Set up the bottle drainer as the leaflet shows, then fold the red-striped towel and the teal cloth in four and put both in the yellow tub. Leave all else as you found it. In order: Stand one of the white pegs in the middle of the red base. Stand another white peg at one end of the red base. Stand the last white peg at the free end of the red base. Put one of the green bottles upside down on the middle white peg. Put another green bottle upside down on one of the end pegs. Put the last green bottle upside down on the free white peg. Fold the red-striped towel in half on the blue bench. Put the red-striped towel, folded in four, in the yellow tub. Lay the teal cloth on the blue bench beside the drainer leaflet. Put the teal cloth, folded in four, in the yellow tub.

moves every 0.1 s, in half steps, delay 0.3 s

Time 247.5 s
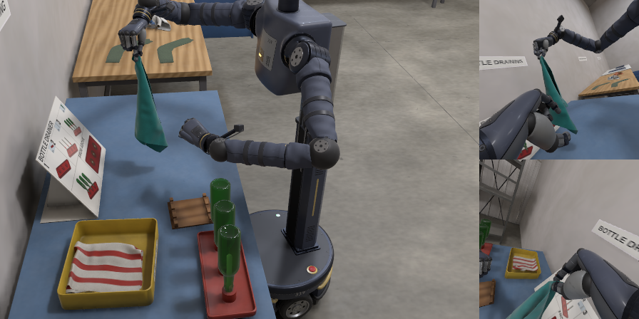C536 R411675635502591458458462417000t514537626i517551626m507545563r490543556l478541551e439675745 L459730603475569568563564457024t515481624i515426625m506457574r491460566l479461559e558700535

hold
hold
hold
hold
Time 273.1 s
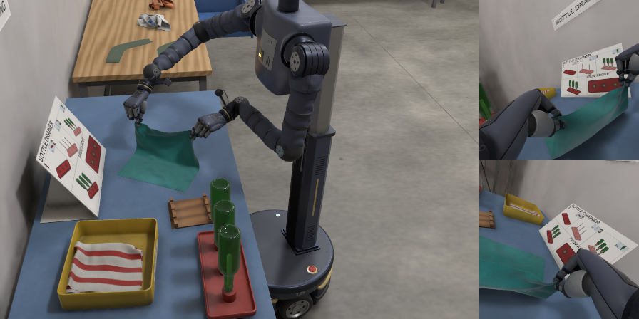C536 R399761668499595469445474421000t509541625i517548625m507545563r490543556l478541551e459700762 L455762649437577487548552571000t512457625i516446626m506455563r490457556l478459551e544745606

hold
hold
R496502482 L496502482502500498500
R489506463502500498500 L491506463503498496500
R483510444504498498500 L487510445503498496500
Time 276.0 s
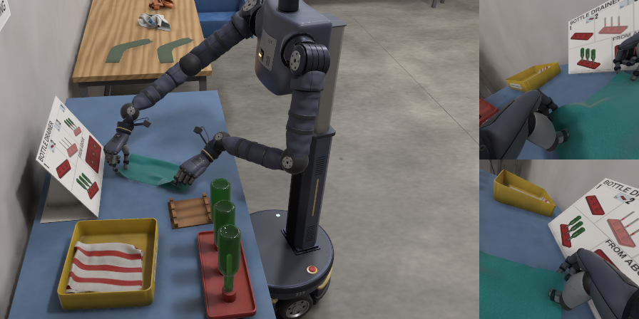C536 R386787628507598479447486416016t516525624i515569625m507543574r490540565l478539557e450713706 L444787609453588497554531579016t515475624i515432625m506457574r490459564l478461559e546741583

R499440506l500500501e479472543 L514442500e506496485
R499446506 L514448500
R499458504500500498500 L510460501
R498478502 L506478499
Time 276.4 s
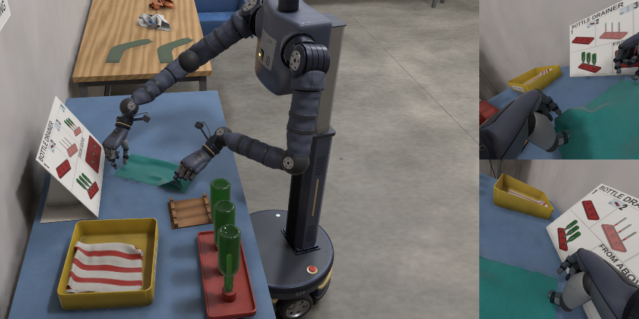C536 R386780629507598479447486416021t515522624i515572625m507544574r490540566l478539559e448711712 L446780609453588497554531579020t515478624i515429625m506456574r490459566l478461560e546741581

R500492500
hold
R500500500 L500500500
hold
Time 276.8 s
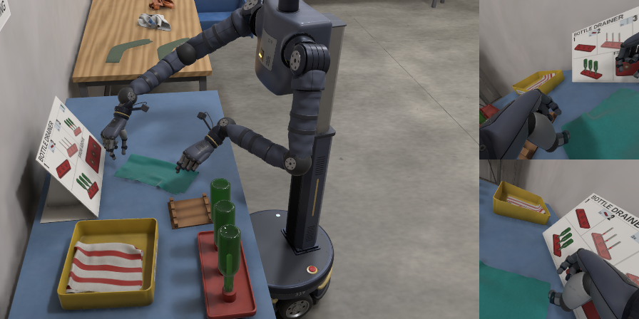C536 R385771630507598479447486416021t515522624i515572625m507544574r490540566l479539560e445706717 L448772609453588497554531579020t515478624i515429625m506456574r490459566l478461560e548740579

hold
hold
L500498500
hold
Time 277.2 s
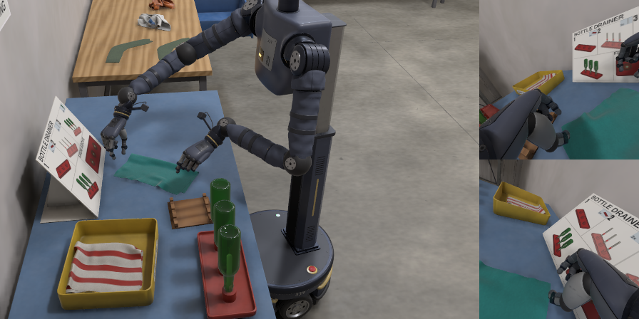C536 R386771630508598479447486416021t515522624i515572625m507544574r490540566l479539560e445706717 L448772609453588497554531579020t515478624i515429625m506456574r490459566l478461560e548740579

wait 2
R507498507498510498500t500492500i500507500
R516496516498524496500
R526496527495534495500e511506559
R532494530493540493500e524522562
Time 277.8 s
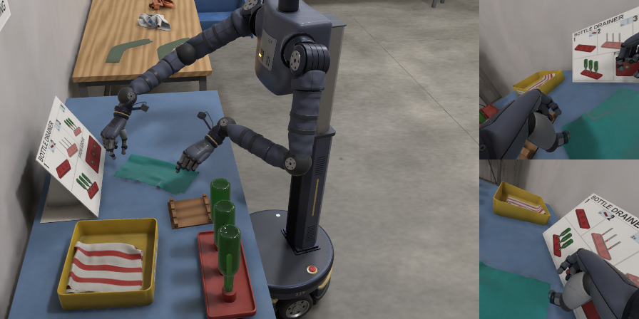C536 R386771630508598479447486416021t515522624i515572625m507544574r490540566l479539560e445706717 L448771609453588497554531579020t515478624i515429625m506456574r490459566l478461560e548740579

R536492534493548489500e535534558 L502500502
R537490536493554489500
R537490536493556491500
R537492538493556491500
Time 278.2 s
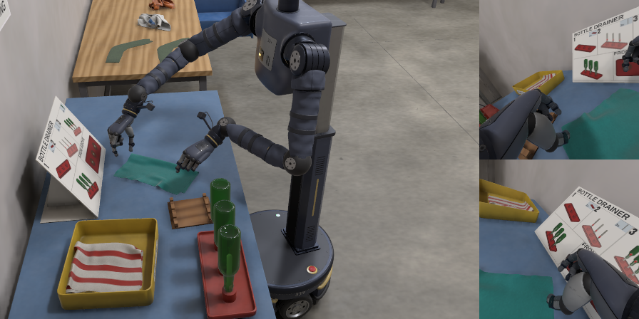C536 R390770635506597474429486431032t515514624i515579625m507544574r490540566l479539560e447708729 L448771609453588497554531579020t515478624i515429625m506456574r490459566l478461560e548740579

R537492538493556489500
R537492538493556489500
R539494536493556489500
R539494536493554491500
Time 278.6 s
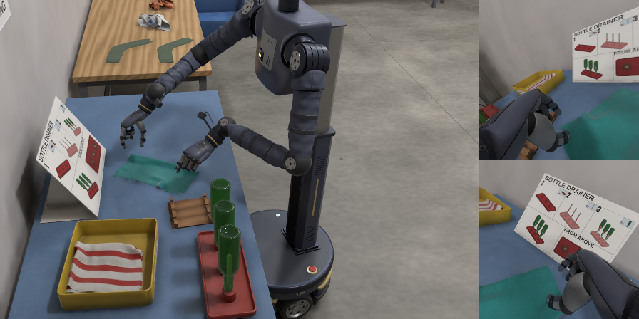C536 R399768643501594467406490467032t515514624i515579625m507544574r490540566l479539560e458718739 L449771609453588497554531579020t515478624i515429625m506456574r490459566l478461560e548740579

R532496530495544493500e530522498
R525498521497532492500
R513500510499520494500
hold
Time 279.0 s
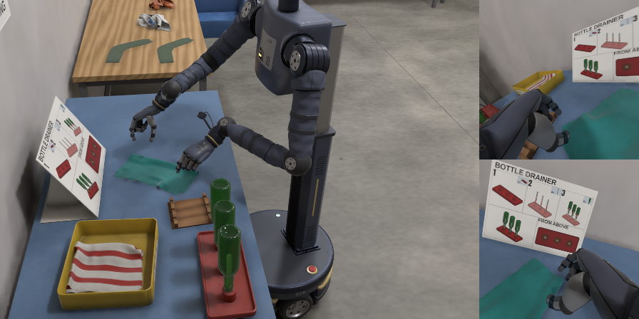C536 R406766651493592462400496509032t515514624i515579625m507544574r490540566l479539560e469726741 L448771609453588497554531579020t515478624i515429625m506456574r490459566l478461560e548740579

R500502500
hold
hold
L498498500
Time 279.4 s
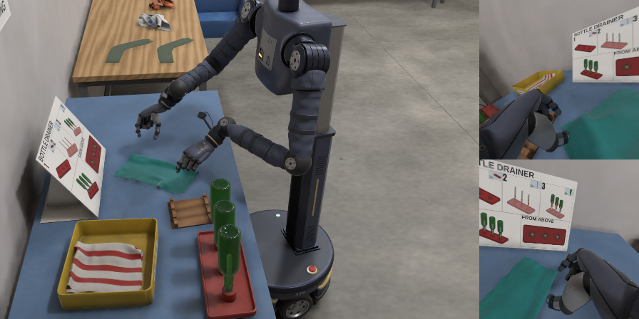C536 R409765654490592462403500525032t515514624i515579625m507544574r490540566l479539560e472728740 L448771610453588497554531579020t515478624i515429625m506456574r490459566l478461560e548740579

L492494499500502504500
L482486498499504512500
L470476500498506518500
L460468503499510524500
L452458506500514530500
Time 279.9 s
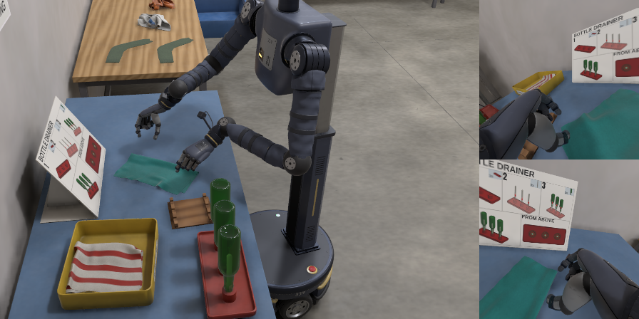C536 R409765654490592462403500525032t515514624i515579625m507544574r490540566l479539560e472728740 L448771610452588498554532578020t515478624i515429625m506456574r490459566l478461560e547740579

L449450508500518534500e491494489
L445442513498524536500e490494487
L446436521497530539500e488492483
L451434528495536539500e485490480
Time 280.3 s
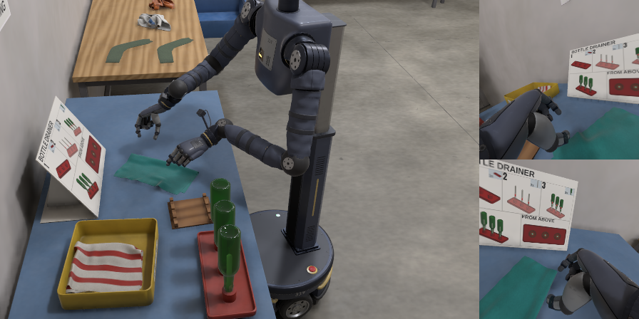C536 R409765654490592462403500525032t515514624i515579625m507544574r490540566l479539560e471728740 L439764610437578501553542574020t515478624i515429625m506456574r490459566l478461560e545739577

L458436537494540535500e483488478
L467442544492546531500e483486478
L476452549489550528500e483484478
L486468552484554520500e483482476
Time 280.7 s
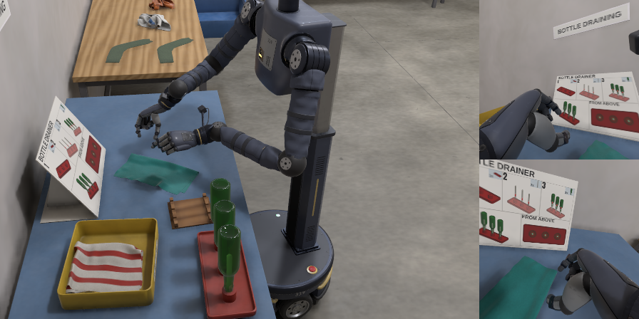C536 R409765654490592462403500525032t515514624i515579625m507544574r490540566l479539560e471728740 L426749615419557515553559561021t515478624i515429625m506456574r490459566l478461560e542737574

L496486553481556510500e481482476
L504504546478554501500e481482476
L510524535473552493500e483480476
L517538522470548486500e483480476
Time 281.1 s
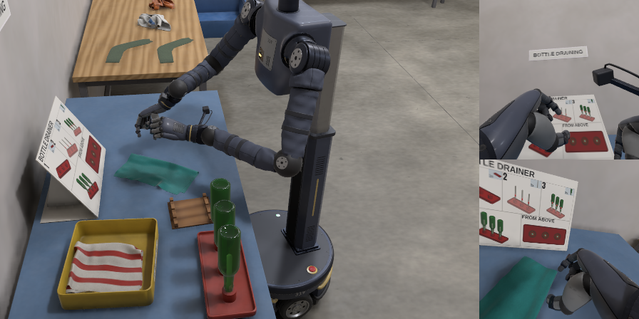C536 R409765654490592462403500525032t515514624i515579625m507544574r490540566l479539560e471728740 L420738627420544541558574534021t515478624i515428625m506456574r490459566l478461560e538734569

L521554505467542478500e483480478
L521562489466534472500e485480478
L520568469464526466500e485480480
L521568455461520464500e485480480
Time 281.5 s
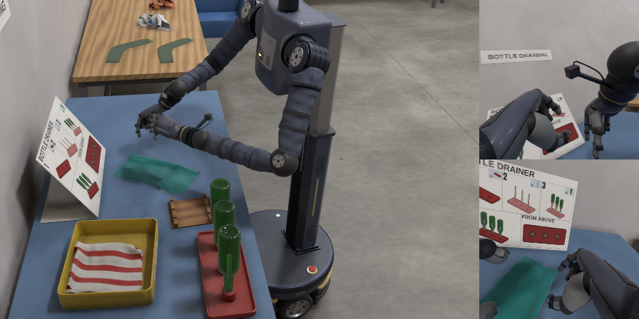C536 R409765654490592462403500525032t515514624i515579625m507544574r490540566l479539560e471728740 L423743635442557558567574494021t515478624i515428625m506456574r490459566l478461560e534730564

L519564443464512466500e486480482
L518556435466506466500e488482483
L518550431466502468500e488484485
L516540434468498472500e490486487
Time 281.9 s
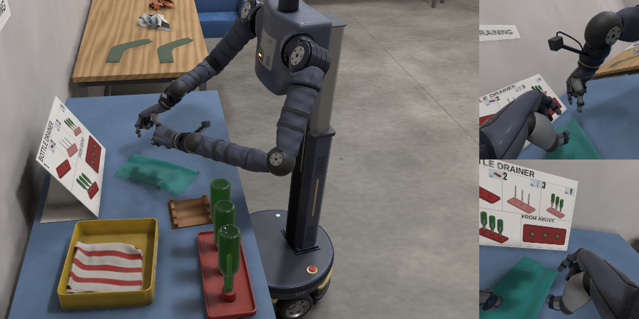C536 R409765654490592462403500525032t515514624i515579625m507544574r490540566l479539560e471728740 L429759629471582549578550462021t515478624i515428625m506456574r490459566l478461560e531726559

L512530438473496475500e491486491
L511522444477494481500e493488493
L509516457482494484500e495492493
R502500500 L506510469488496487500e496496497
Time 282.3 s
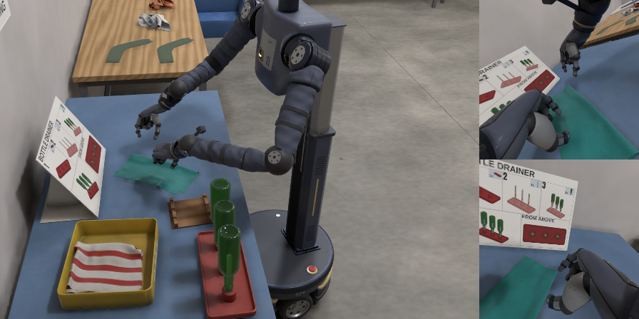C536 R409765654490592462403500525032t515514624i515579625m507544574r490540566l479539560e471729740 L434771614494596527585519452021t515478624i515428625m506456574r490459566l478461560e529722556

L504506481493498493500e498496498
hold
hold
hold
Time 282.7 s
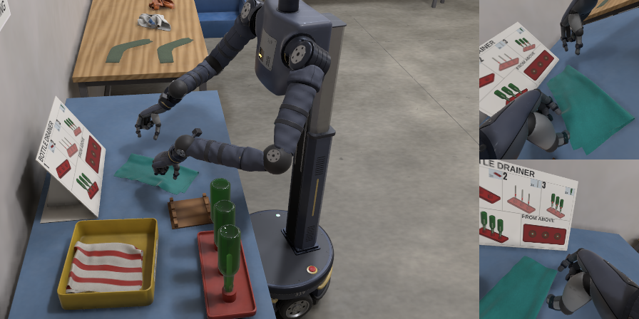C536 R410765654490592462403500525032t515514624i515579625m507544574r490540566l479539560e471728740 L436775603506599514589502454021t515478624i515428625m506456574r490459566l478461560e528720555

L500520498t500499500i500501500
L500540496t501492499i501508499m500500499r500500499l501500499
L500550498t500497500i500503500m500500501r500501500l501500500
L500548500t500494499i500506499m499500500r500500499l500500499
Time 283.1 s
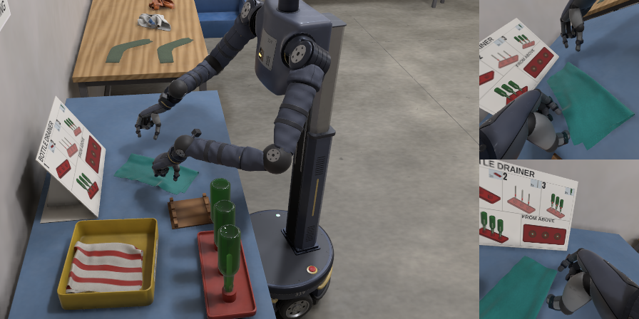C536 R410765654490592462403500525032t515514624i515579625m507544574r490540566l479539560e472728740 L437775602507599513589500454021t515478624i515428625m506456574r490459566l478461560e527720555

L500544500t501487497i502513496m500500497r500500497l500500497
L500538500t500499500i500502500m499500500r500500501l500501500
L502522500t499505501i499495501m500500501l500500501
Lr500500502
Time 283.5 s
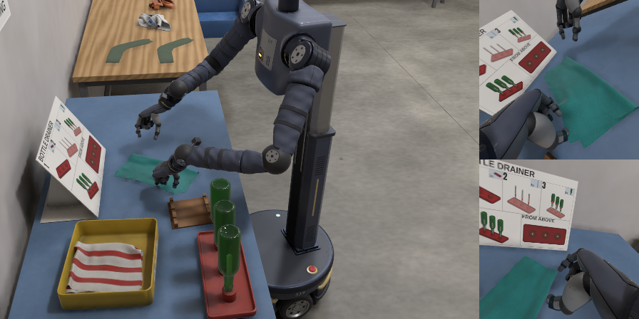C536 R410765654490592462403500525032t515514624i515579625m507544574r490540566l479539560e472728740 L436785602507599513589500454013t515473624i515433625m506456574r490460566l479461560e527722558

L502502498498498500500t499507502i498493502
Lt499501501i499500501
Lt500498501i500502501
Lt500496501i500504501
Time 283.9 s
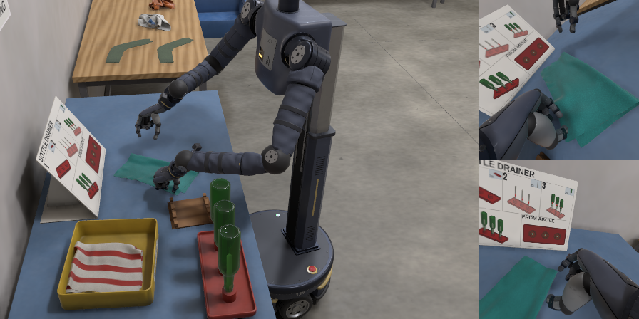C536 R410765654490592462403500525032t515514624i515579625m507544574r490540566l479539560e472728740 L436790602506599513589500454009t515470623i516436624m506456574r490460566l478461559e527724559

Li500505500
Lt500495500i501506500
Lt500494500i501507500
L502506500i501506500
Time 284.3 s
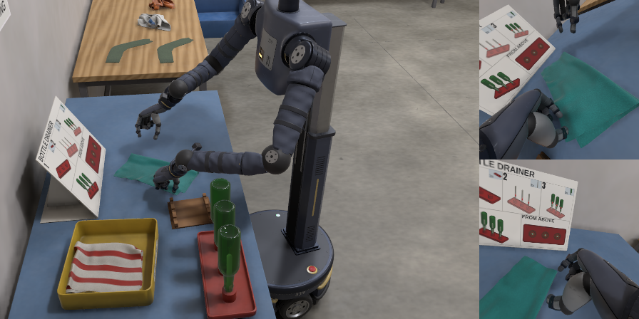C536 R410765654490592462403500525032t515514624i515579625m507544574r490540566l479539560e472728740 L436789602506599512589500455008t515470624i515437626m506456574r490460566l478461560e527724559

Lt499494499i500507499
Lt500493499i501508498
Lt500493499i501507498
hold
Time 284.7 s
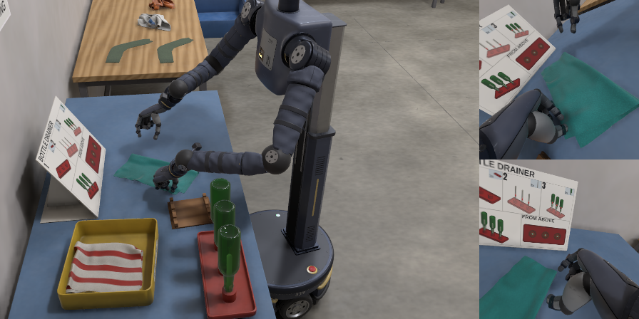C536 R410765654490592462403500525032t515514624i515579625m507544574r490540566l479539560e472728740 L436789602506599512589500455001t516465625i516443627m506456574r490460566l478461560e527724559

Lt500495500
Lt500495500
Lt500494500
Li500501500
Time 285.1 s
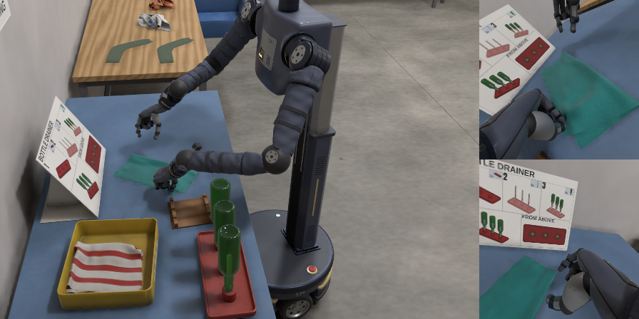C536 R410765654490592462403500525032t515514624i515579625m507544574r490540566l479539560e472728740 L436789602506599512589500455000t515460625i517449625m506456574r490460566l478461560e527724559

Lt501487495i502511496m500500499r500500499l501500499
Lt502476490i504523490m500500497r500500497l501500497
Lt503471487i506529486
Lm500500497r500500497l501500497
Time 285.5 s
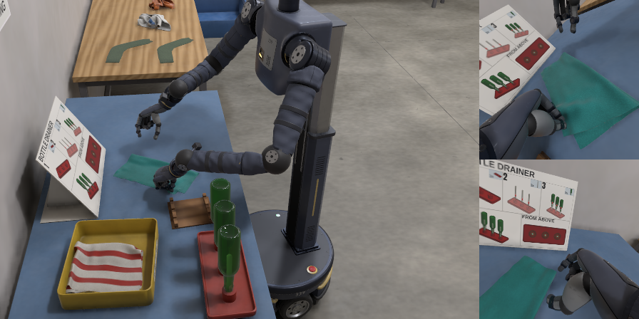C536 R410765654490592462403500525032t515514624i515579625m507544574r490540566l479539560e472728740 L436789602506599512589500455000t515459626i516447626m506456574r490460566l478461560e527724559

Lm500500497r500500497l501500498
Lm500500497l501500498
Lm500500497r500500497l500500498
Lm500500497l500500498
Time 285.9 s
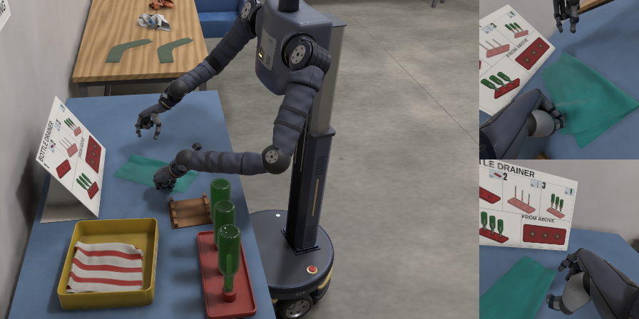C536 R410765654490592462403500525032t515514624i515579625m507544574r490540566l479539560e472728740 L436789602506599512589500455000t514456625i517448626m506456571r490460563l479461557e527724559

L502506498m500500497r500499497l500500498
L510506497m500500497l500499498
L518506496m500500497r500499498
L524504495m500499498r500499498l500499499
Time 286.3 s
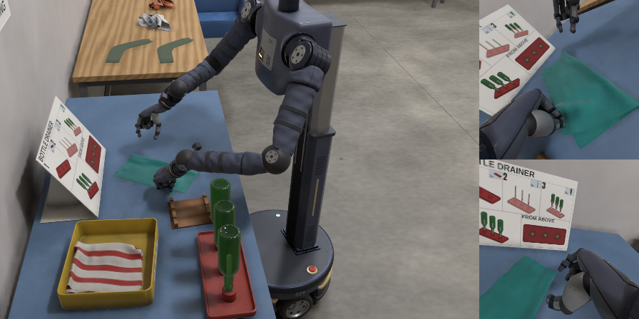C536 R410765654490592462403500525032t515514624i515579625m507544574r490540566l479539560e472728740 L436789602506599512589500455000t514456625i516448626m506456567r490460560l479461554e527724559

L526504495l500499499
L526504495m500499499r499499499
L524504495r499499499l500499499
L524504497
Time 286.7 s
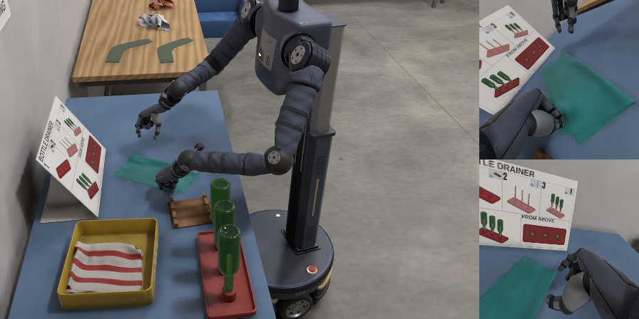C536 R410765654490592462403500525032t515514624i515579625m507544574r490540566l479539560e472728740 L439789602506599512589500455000t512455625i516448626m506456564r490459557l479460552e530724558

L524504497r500499499
hold
L506504497
hold
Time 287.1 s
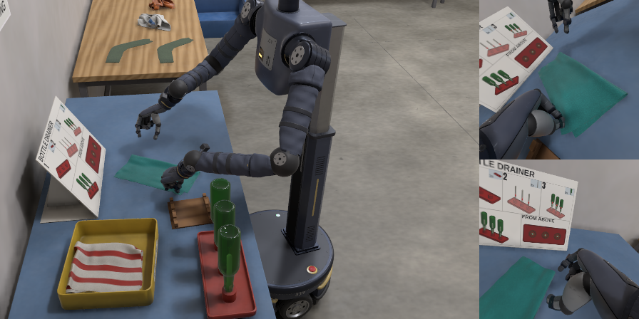C536 R410765654490592462403500525032t515514624i515579625m507544574r490540566l479539560e472728740 L444789601506599512589500455000t512455625i516448626m506455563r490458556l478458551e534724556

hold
R507504491 L504486498
R516508482 L502468500t505473488i505527486
R523510475 L489456505504500500500t504486494i503515493m500500502r500501502l500501501
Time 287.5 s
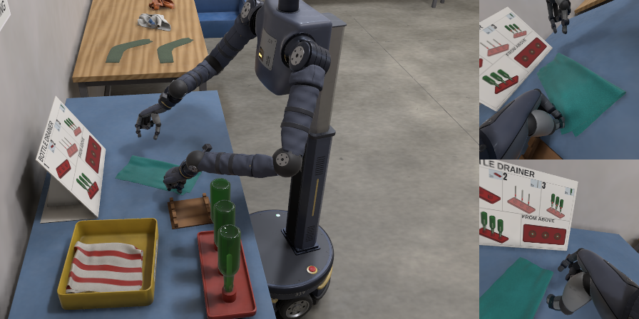C536 R410765654490592462403500525032t515514624i515579625m507544574r490540566l479539560e472728740 L445789601506599512589500455000t512455625i516448626m506455563r490457556l478458551e536724555

R525512471 L475456513508498497500t503511500i499489501m500501503r500502506l501502505
R524512469 L457464525509496495500t503523500i498476500m500503509r500503507l501502508
R525514471 L444476533513494492500t502524500i498478500m500501509r500501507
R527514471 L438480536515494492500t500522499i498481499m500500506
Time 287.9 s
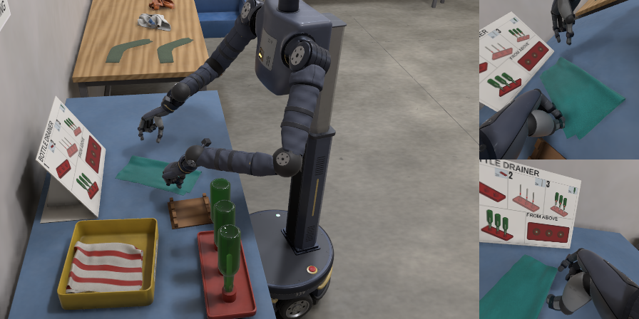C536 R413767650490592462403500524032t515514624i515579625m507544574r490540566l479539560e473730738 L444783601506599514589500455000t513456625i518448626m506455564r490458557l478459551e535722554

R526512469500498500500e505508479 L440480536515494494500t499512499m500500502r500500502l500500502
R528512468e504508479 L440480534515494494500m500500502r500500502
R527512471 L441482531515494494500t500502500
R523512475 L451484528511494495500
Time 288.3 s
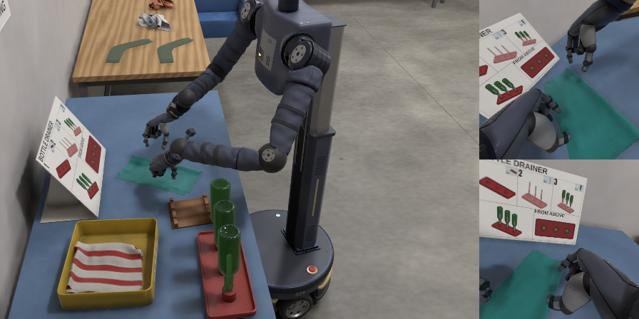C536 R419770643491592462403500524032t515514624i515579625m507544574r490540566l479539560e475733732 L432777609511596524591500459027t515482624i515423625m506457573r490460565l479461559e524722559

R518508480 L464488523508496497500
R511504489 L481492512506498499500
L494498503502498500500
L500500498
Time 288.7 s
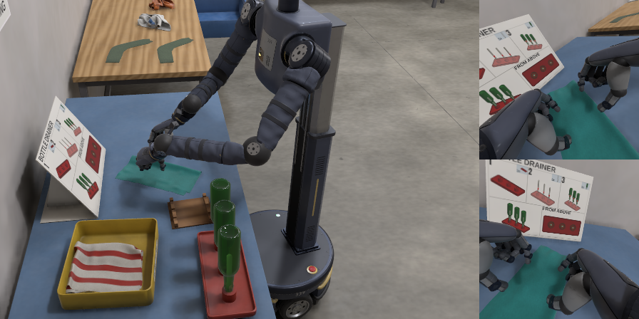C536 R424772637491592462403500524032t515514624i515579625m507544574r490540566l479539560e477735727 L420773616514593535593500463032t515486624i515420625m506457575r490460566l479461560e513721567

hold
R500502500 L502502500
R500516500 L500516500
R500532500 L500532500
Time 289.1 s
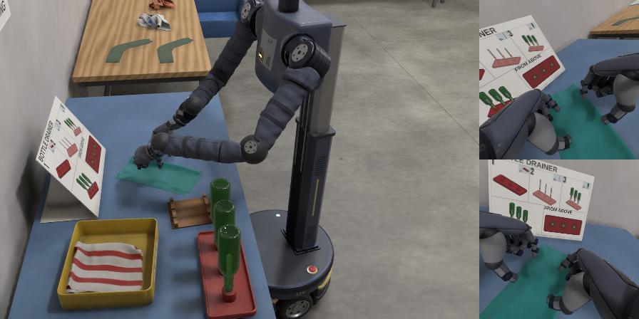C536 R425773636491592462403500524032t515514624i515579625m507544574r490540566l479539560e477736726 L419772617514592536593500464032t515486624i515420625m506457575r490460566l479461560e510721569

R500544500 L500544500
R500548500 L500550500
R500546500e504502500 L500546500
R500540500 L502540502
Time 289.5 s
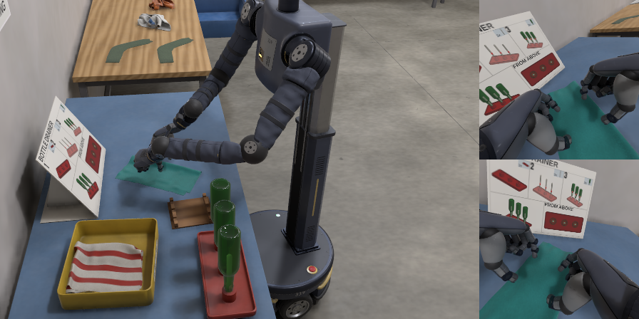C536 R425777636491592462403500524032t515514624i515579625m507544574r490540566l479539560e478736726 L419777617514592536593500464032t515486624i515420625m506457575r490460566l479461560e510722570

R498534502 L500534500
R502530502 L500530500
R502518500 L500518500
R500506500
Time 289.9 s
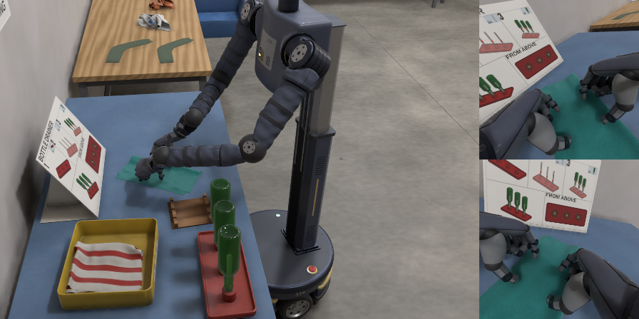C536 R425787636491592462403500524032t515514624i515579625m507544574r490540566l479539560e480737725 L419787617514592536593500464032t515486624i515420625m506457575r490460566l479461560e510724574

hold
Rt499504500i500496500 Lt499496500i500504500
Rt499505500i500495500 Lt499495500i500505500
Li500505500
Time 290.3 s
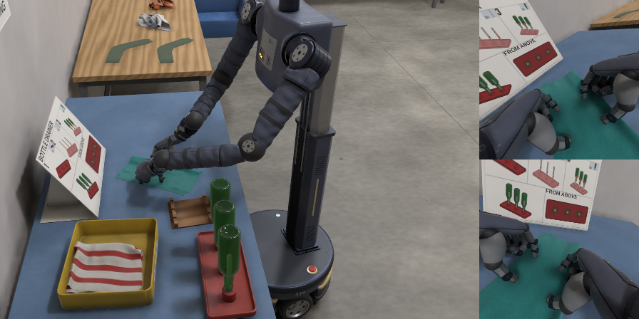C536 R425790636490592462403500524032t516514624i515579625m507544574r490540566l479539560e481738725 L419790617514592536593500464032t516486624i515420625m506457575r490460566l479461560e509725576

Rt499504500i500496500 Lt499495500i500505500
Rt499504500i500496500 Li500505500
Ri500496500 Lt499496500i500505500
Rt499504500i500496500 Lt498496500i500505500
Ri500496500 Li500505500
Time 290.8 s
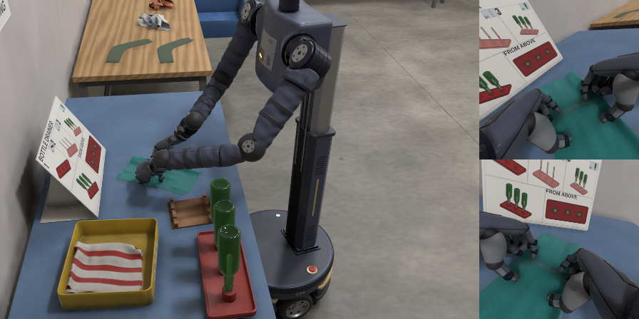C536 R425790636490592462403500524027t516518624i515576625m507544574r490540566l479539560e481738725 L419790617514592536593500464026t516482624i515425625m506457575r490460566l479461560e509725576

Rt499504500i500496500 Lt498496500i500505500
Ri499496500 Lt499496500i500505500
Rt498504500i499496500 Lt498495500i500505500
Rt498504500i499496500 Lt498495500i500505500
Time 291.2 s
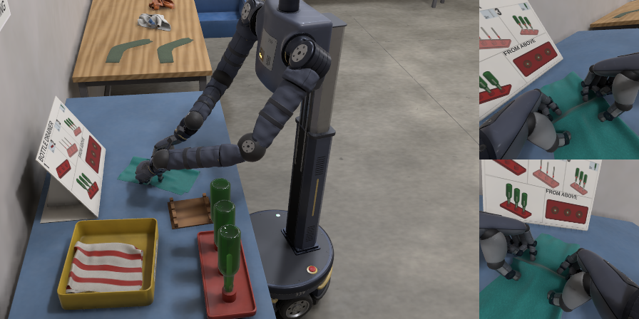C536 R425790636490592462403500524022t516521624i516572625m507544574r490540566l479539560e481738725 L419789617514592536593500464021t517480624i515430625m506457575r490460566l479461560e509725576

Rt499504500i500495500 Lt498495500i500506500
Rt499504500i500495500 Lt498495500i500506500
Rt499504500i500495500 Lt498495500i500506500
Rt499504500i501495500 Lt498494500i501506500
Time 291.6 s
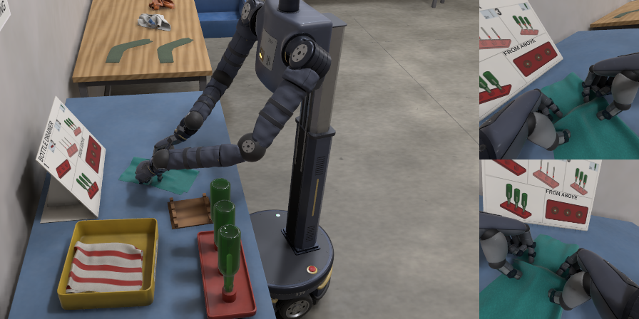C536 R425789636490592462403500524017t516524624i515568625m507544574r490540566l479539560e481738725 L419789617514592536593500464015t517476625i515436626m506457575r490460566l479461560e509725576

Rt499505500i501495500 Lt498494500i501507500
Rt499505500i501495500 Lt498493499i501507499
Rt498505500i500494500 Lt498493499i501507498
Rt498505500i500494500 Lt498493499i501507498
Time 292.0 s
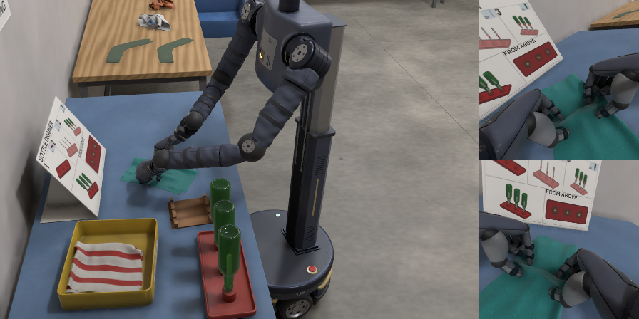C536 R425789636490592462403500524010t516528625i515563626m507544574r490540566l479539560e481738725 L419789617514592536593500464007t517472625i516442626m506457575r490460566l479461560e509725576

Rt498506500i500493500 Lt498493498i501507498m500500499
Rt499506499i501493499 Lt499484494i503515494m500500497r500500497l500500498
Rt499507499i501492498 Lt501475490i505524489l501500497
Rt498507499i501492498 Lt500474489i504525487m500500497r500500497
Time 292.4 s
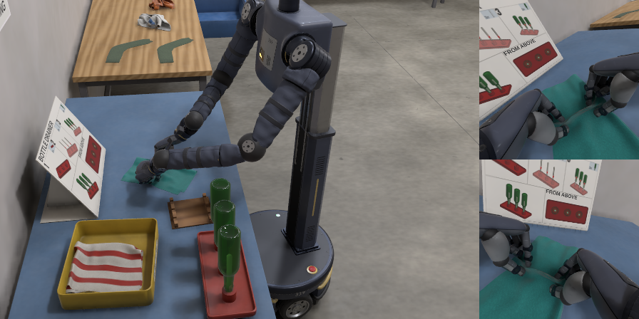C536 R425789636490592462403500524003t516532625i516558626m507544574r490540566l479539560e481738725 L419789617514592536593500464000t517467625i517448626m506457575r490460566l479461560e509725576

Rt499506498 Li503525487m500500497r500500497l501499497
Rt500516494i503483494m500500498r500500498l500500498 Lt501474489m500500497r500500497
Rt501525489i505474488m500500497r500500497l501500497 Lm500500497r500500497l500500498
Rt501528488i505472486m500500497 Lm500500497r500500497l500500498
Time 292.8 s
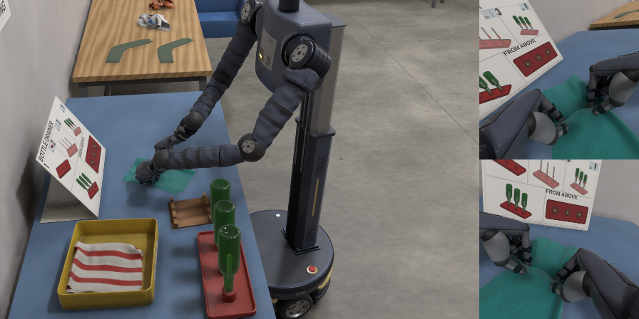C536 R425789636490592462403500524000t517536625i516553626m507544574r490540566l479539560e481738725 L419789617514592536593500464000t517466624i517451625m506457572r490460563l479461557e509725576

Rm500500497r500500497l501501497 Lm500500497l500500498
Rm500500497r500500497 Lm500500497r500499497l500499498
Rm500500497l500500498 Lm500500497l500499498
Rm500500497r500500497l500500498
